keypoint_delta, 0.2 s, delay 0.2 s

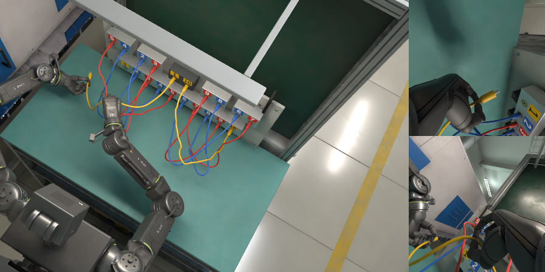R -171 1447 708, -15 68 71, -9 -73 68, 0, tips 16 29 91, 18 43 92, 5 38 53, -9 36 47, -18 35 42. L -250 1563 832, 99 7 12, 7 -100 3, 0, tips 15 -31 89, 16 -44 91, 5 -38 53, -8 -36 47, -18 -35 43. Base. Camera 1710, 12 92 37, 99 -13 0

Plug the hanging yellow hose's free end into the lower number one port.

R499501500500502498500496504t499508496i499492495m500500500r500500500l501499501 L500501501500494502500503502t504478486i505520484m500500500r500500500l500500500
